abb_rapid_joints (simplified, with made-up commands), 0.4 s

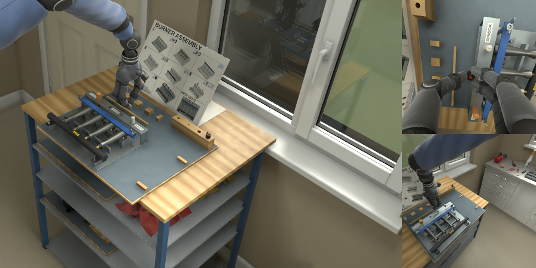R joints -8 130 -34 96 -43 34 -34, 482 -888 1025, 0 0 -100, -71 70 0, 5, tips 0 -15 176, 15 13 179, -15 12 178. Torso joints 669. Base. Camera -1074 -880 2131, 77 -15 -62, -10 -99 12
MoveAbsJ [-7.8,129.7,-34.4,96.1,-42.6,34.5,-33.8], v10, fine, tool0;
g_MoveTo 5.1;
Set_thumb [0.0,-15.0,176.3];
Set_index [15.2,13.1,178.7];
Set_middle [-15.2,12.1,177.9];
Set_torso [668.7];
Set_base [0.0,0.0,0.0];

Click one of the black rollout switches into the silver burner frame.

MoveAbsJ [-8.4,130.6,-29.6,102.2,-43.3,32.1,-28.2], v200, fine, tool0;
g_MoveTo 0.0;
Set_thumb [0.0,-6.3,172.6];
Set_index [15.2,4.2,174.8];
Set_middle [-15.2,6.3,175.9];
Set_torso [669.5];
Set_base [-0.1,0.0,0.0];
